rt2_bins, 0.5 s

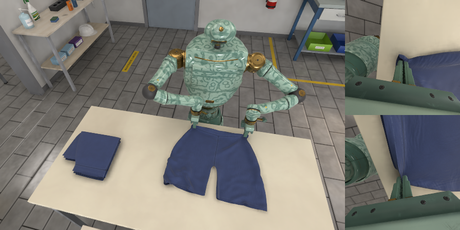R 340 -92 30, 10 -1 -100, 99 -8 10, 4. L 372 237 26, 8 1 -100, 99 -8 8, 3. Base. Camera 1198 -98 1106, -65 -11 -75, -13 99 -3

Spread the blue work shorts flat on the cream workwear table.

0 126 128 126 129 131 128 163 127 128 126 128 130 126 162 128 128 128
